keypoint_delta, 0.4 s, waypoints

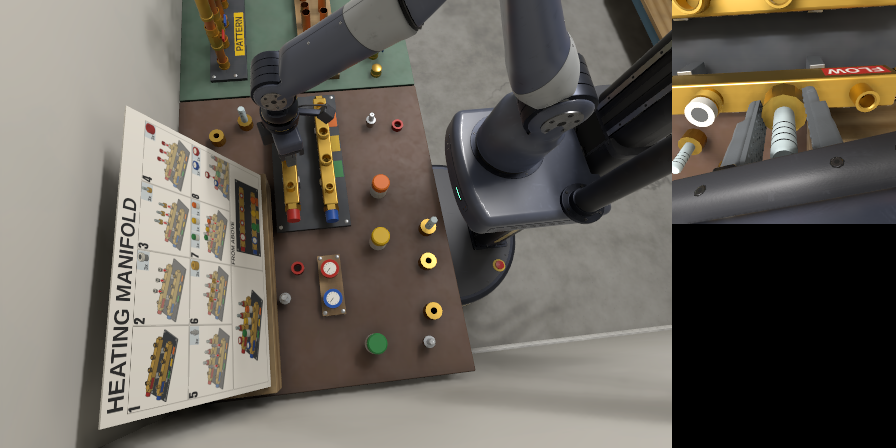R -82 694 389, 0 100 0, 34 0 -94, 34. Base. Camera 801, 3 95 31, 100 -3 0

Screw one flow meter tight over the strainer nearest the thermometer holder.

R498500500496499514506499485 B500500500
